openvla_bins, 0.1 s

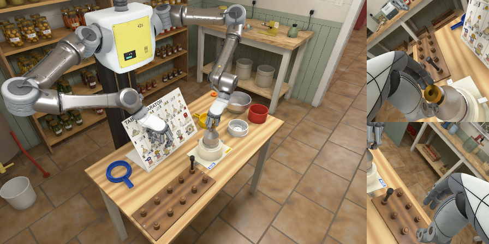R -98 82 999, 2 78 63, 95 18 -26, 48, tips 13 19 134, 25 83 135, 7 83 135, -11 43 71. L 151 16 1217, 1 77 63, 54 -54 64, 36, tips 14 -24 134, 26 -77 136, 7 -77 135, -11 -44 70. Base. Camera 971, -1 -78 -63

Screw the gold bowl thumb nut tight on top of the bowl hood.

128 128 128 128 128 128 119 128 128 128 128 128 128 128 128 128 128 128 128 128 128 129 128 118 120 89 128 128 128 128 128 128 128 128 128 128 128 128 128 128 128
